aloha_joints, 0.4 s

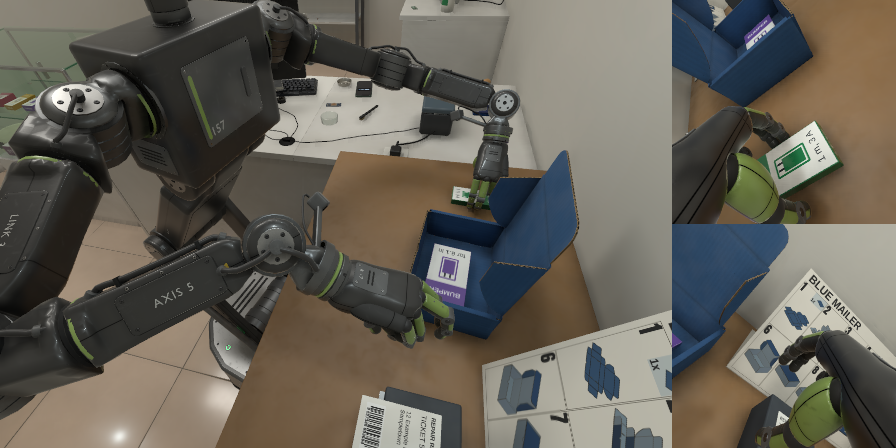R joints 64 60 -68 119 37 -56 49, 532 -200 179, 31 4 -95, 91 29 31, 73, tips 15 3 125, 24 91 126, 6 90 125, -10 40 66, -22 39 59. L joints 58 41 -57 50 103 -77 -84, 550 314 17, -1 -1 -100, -17 98 0, 68, tips 15 -5 124, 24 -89 126, 7 -89 125, -10 -40 66, -21 -39 60. Torso joints 425. Base. Camera 570 -425 609, -36 59 -72, 88 47 -6
[1.006, 0.723, -0.986, 0.867, 1.790, -1.337, -1.465, 0.71, 0.015, -0.005, 0.124, 0.024, -0.089, 0.126, 0.007, -0.089, 0.125, -0.010, -0.040, 0.066, -0.021, -0.039, 0.060, 1.113, 1.050, -1.193, 2.082, 0.643, -0.972, 0.861, 0.76, 0.015, 0.003, 0.125, 0.024, 0.091, 0.126, 0.006, 0.090, 0.125, -0.010, 0.040, 0.066, -0.022, 0.039, 0.059, 0.425, 0.000, 0.000, 0.000]

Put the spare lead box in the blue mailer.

[1.006, 0.723, -0.986, 0.868, 1.790, -1.337, -1.465, 0.56, 0.015, -0.013, 0.124, 0.024, -0.082, 0.126, 0.007, -0.080, 0.125, -0.010, -0.041, 0.066, -0.021, -0.039, 0.060, 1.113, 1.050, -1.193, 2.082, 0.643, -0.972, 0.861, 0.76, 0.015, 0.003, 0.125, 0.024, 0.090, 0.126, 0.006, 0.091, 0.125, -0.010, 0.040, 0.065, -0.021, 0.039, 0.059, 0.425, 0.000, 0.000, 0.000]
